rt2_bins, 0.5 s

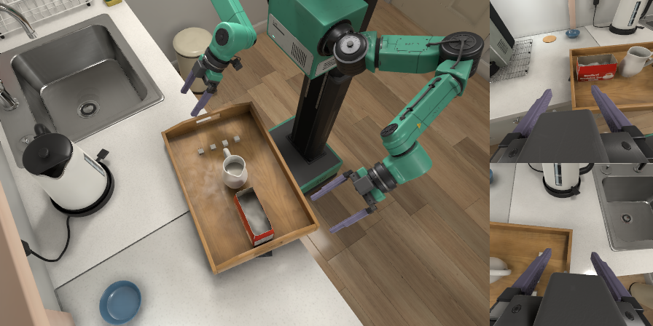R 494 17 152, 58 -10 -81, -17 -99 0, 80. L 380 496 147, 81 -13 -57, -16 -99 0, 80. Camera 699 625 935, -26 -39 -88, -84 55 0

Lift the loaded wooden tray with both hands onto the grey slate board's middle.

0 127 129 133 128 128 128 0 126 128 133 128 128 127 0
